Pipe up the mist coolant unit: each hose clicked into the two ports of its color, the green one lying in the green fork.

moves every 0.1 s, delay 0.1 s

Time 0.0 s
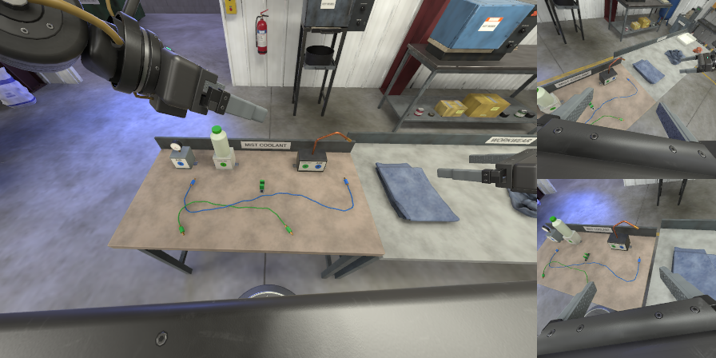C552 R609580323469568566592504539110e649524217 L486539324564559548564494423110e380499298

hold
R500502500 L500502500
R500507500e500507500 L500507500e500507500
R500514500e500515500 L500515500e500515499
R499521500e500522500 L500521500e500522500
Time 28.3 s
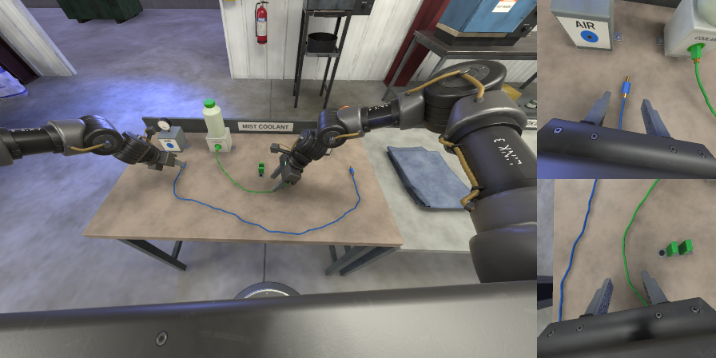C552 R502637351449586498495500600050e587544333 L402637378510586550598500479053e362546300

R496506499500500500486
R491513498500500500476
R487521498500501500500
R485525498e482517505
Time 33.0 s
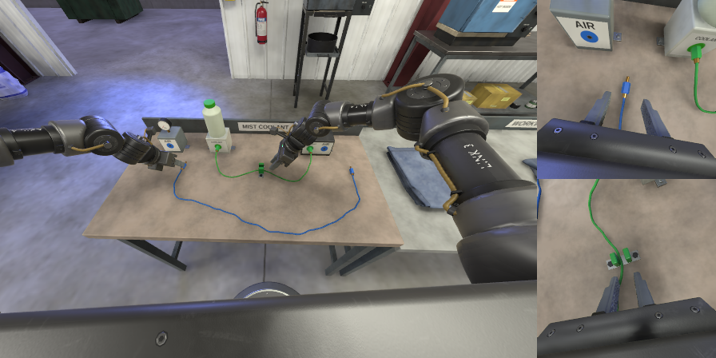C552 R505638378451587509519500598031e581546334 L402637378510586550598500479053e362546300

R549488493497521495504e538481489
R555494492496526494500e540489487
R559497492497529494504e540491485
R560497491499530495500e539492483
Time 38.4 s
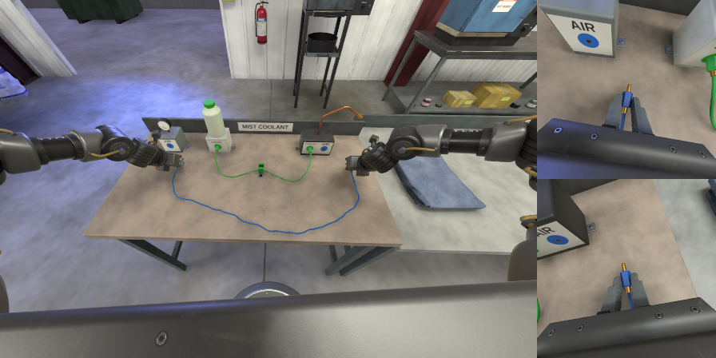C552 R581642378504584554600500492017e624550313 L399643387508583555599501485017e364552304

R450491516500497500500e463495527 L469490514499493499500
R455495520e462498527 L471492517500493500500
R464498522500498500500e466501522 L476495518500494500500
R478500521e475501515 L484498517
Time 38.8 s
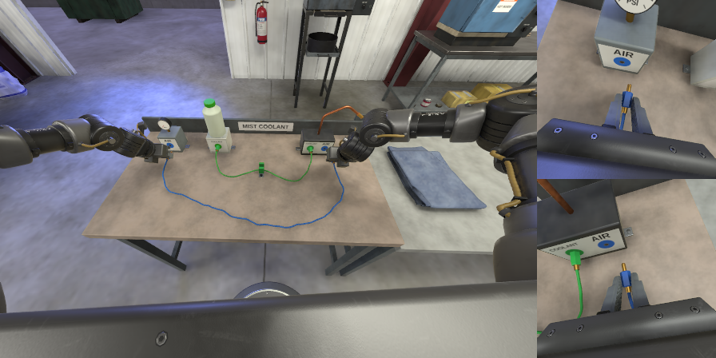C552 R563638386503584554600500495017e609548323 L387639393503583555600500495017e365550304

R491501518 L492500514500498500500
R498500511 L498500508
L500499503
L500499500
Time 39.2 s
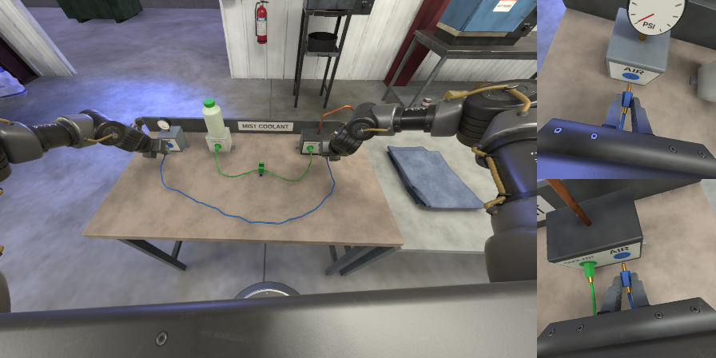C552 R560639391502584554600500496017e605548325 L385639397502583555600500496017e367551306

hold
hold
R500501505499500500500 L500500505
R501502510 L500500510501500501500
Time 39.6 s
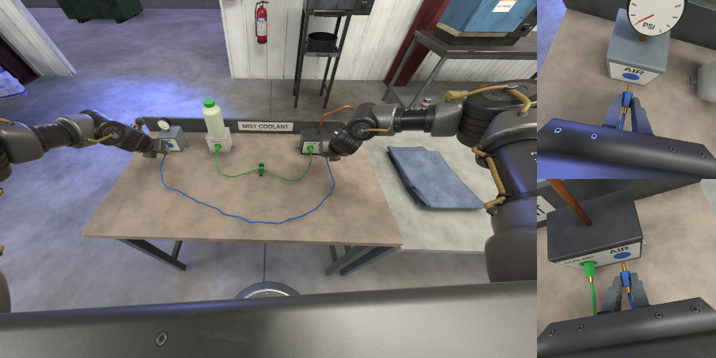C552 R560639391502584554600500496017e605548326 L385639398502583555600500496017e368551307

R501501512499500501500 L500500511
R501500510 L500499510
R501499508 L500499508
R500499507501500500500 L500499507501500500500
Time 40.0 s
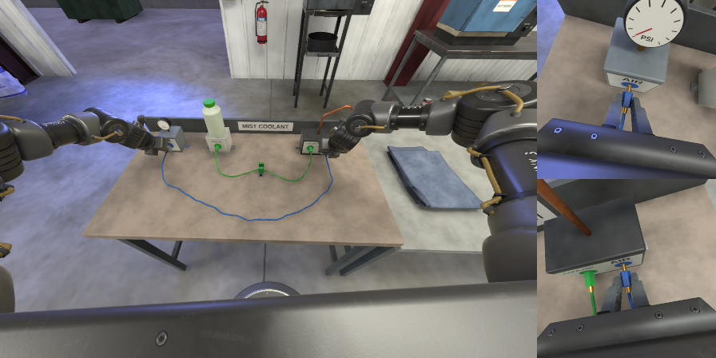C552 R561639396501585553600501496017e603549327 L385639402502583556600501496017e371552309

L500500505
hold
hold
hold
R500499505 L500500504
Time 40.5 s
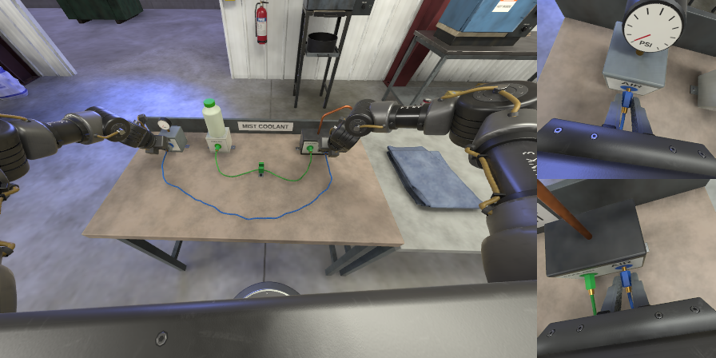C552 R561639396501585553600501496017e603549327 L385639403502583556600500496017e371553310

R500499508 L500500507501500500500
R500499510502501500500 L500500509
R500500511 L500500511502500500500
R500499513 L500500513
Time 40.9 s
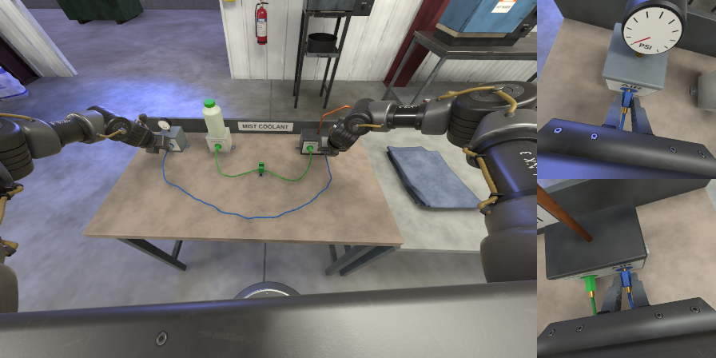C552 R561639398502585553600501496017e602550328 L385639405502583556600500496017e373553312

R501499515503500500500 L500500515503499500500
R501499516 L500499515503499500500
R501499517504500500500 L500499517
L500499517504500500500
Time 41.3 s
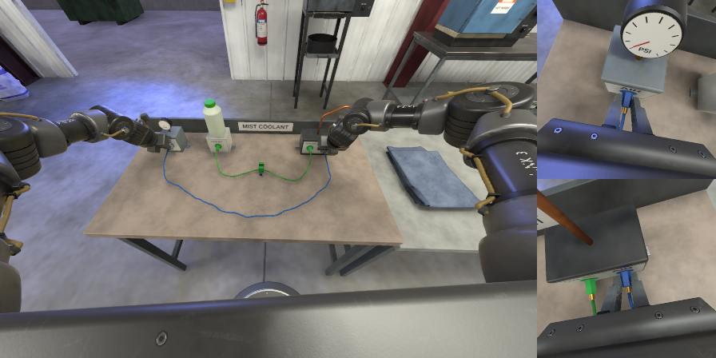C552 R561639400501585553600501496017e601550330 L385639407502583556600500496017e375554314

hold
hold
R500499512502501500500 L500499511502499500500
R500499506501501500500 L500500505501499500500
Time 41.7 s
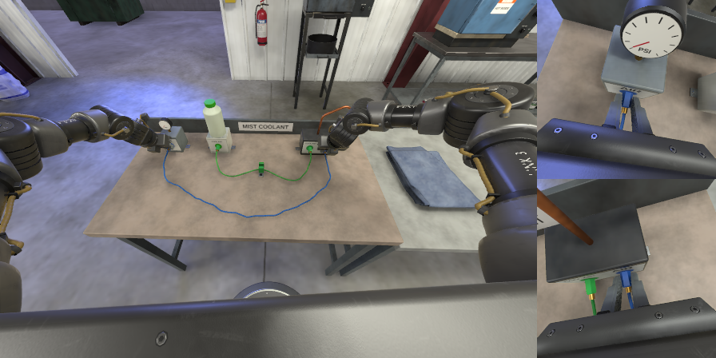C552 R561639400502585552600500496017e601550330 L385639407502583555600500496017e375554314

R500500502 L500500501
R500500498 L500500497501500500500e495495497
R500499498
hold
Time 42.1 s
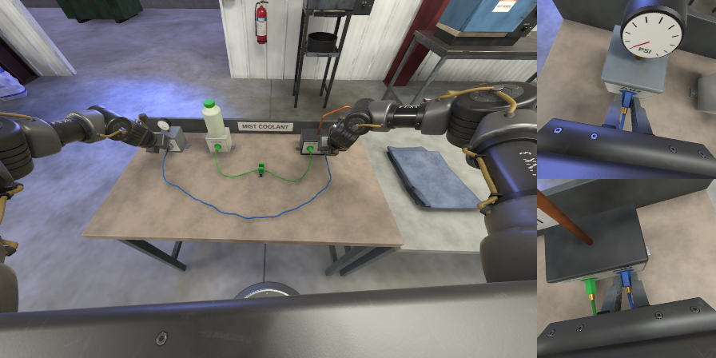C552 R561640398502585553600501496017e602550327 L385639404502583556600500496017e373553310

R501499498
hold
L500499497
hold
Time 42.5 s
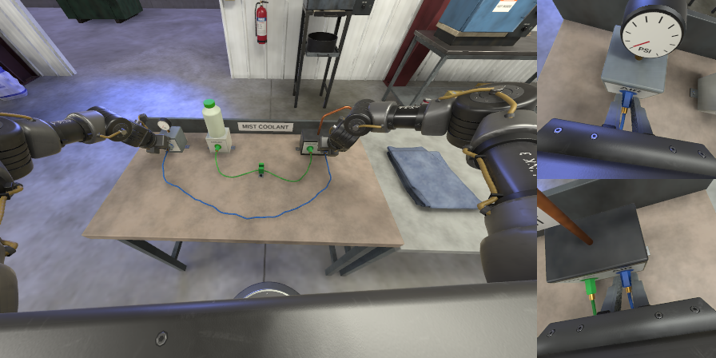C552 R561640398502585553600501496017e602550327 L385639404502583556600500496017e373553310

hold
L500499499500500500500
hold
hold
hold
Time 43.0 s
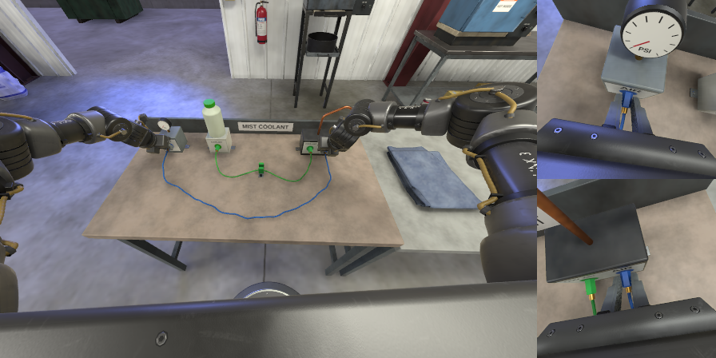C552 R561640398502584553600501496017e602550327 L385639404502583556600500496017e373553310

R500499497499500500510 L500499498500500500510
R500499497499500500509 L500499498500500500509
hold
hold
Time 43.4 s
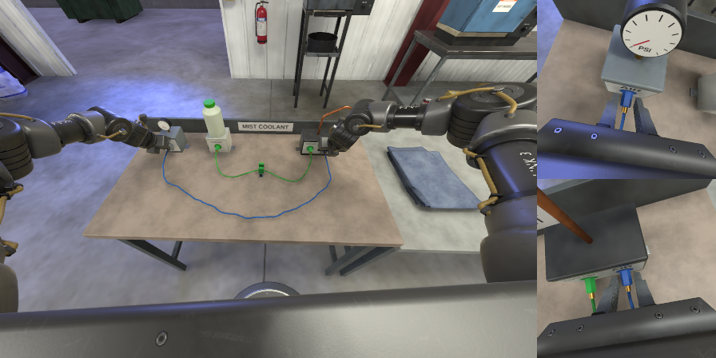C552 R561639397501585553600501496026e602550327 L385639404502583556600500496026e373553311

R500498499500500500504 L500497498500500500504
R500492495 L500492494
R500482490500500500511 L499483488500500500508
R500472484 L499473482
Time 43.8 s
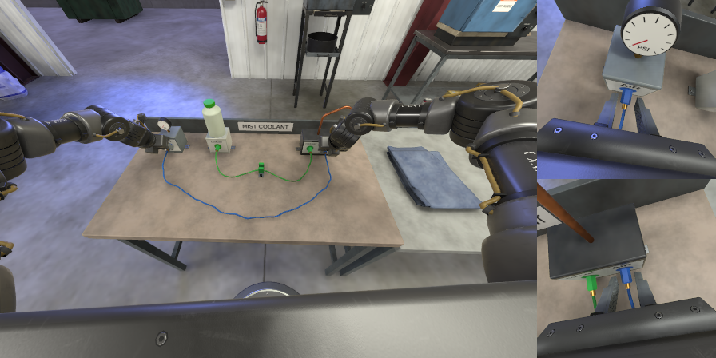C552 R561636395501585553600501496037e604547326 L385636401502583556600500496037e370550308

R500466480500500500504 L499466479500500500503
R499462481 L500462480
R500464484 L500465483
R500471489 L500472488
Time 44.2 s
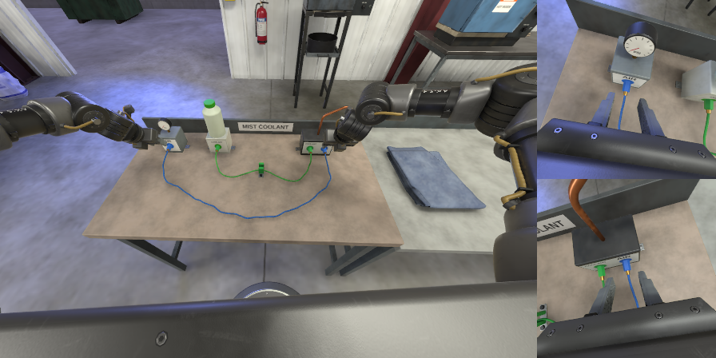C552 R560621388501585553600501496041e609538323 L385621394502582557600500496040e362541301

R500481493 L499482493
R500492497 L500492498
L500498500
hold
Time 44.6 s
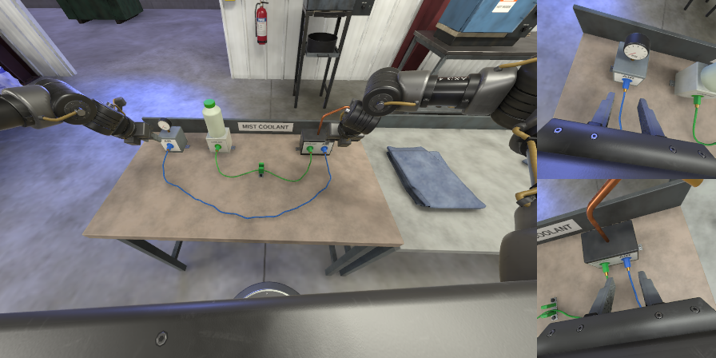C552 R560616386501585553600501496041e610535322 L385616392502583556600500496040e361538299

hold
hold
hold
hold
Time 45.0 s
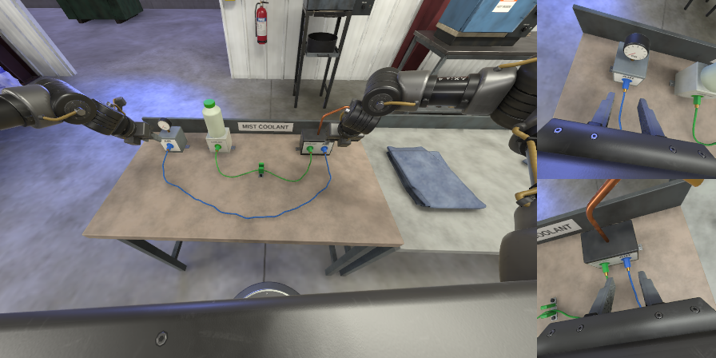C552 R560616386501585553600501496041e609535322 L385616392502583556600500496040e361538299

hold
hold
hold
hold
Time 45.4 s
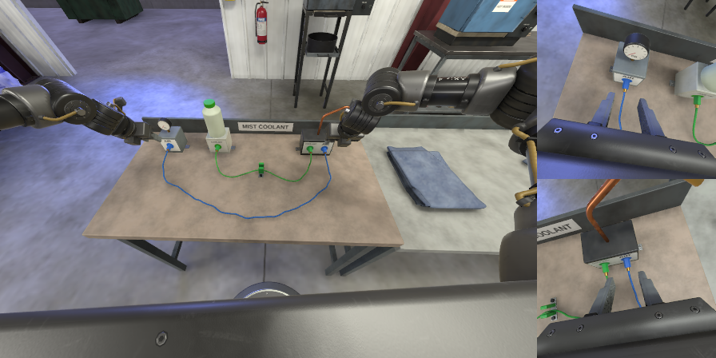C552 R560616386501585553600501496041e609535322 L385616392502583556600500496040e361538299

hold
hold
hold
hold
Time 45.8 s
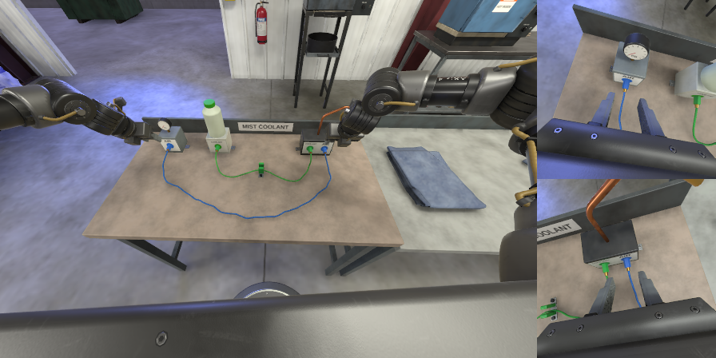C552 R560616386501585553600501496041e609535322 L385616392502583556600500496040e361538299

done
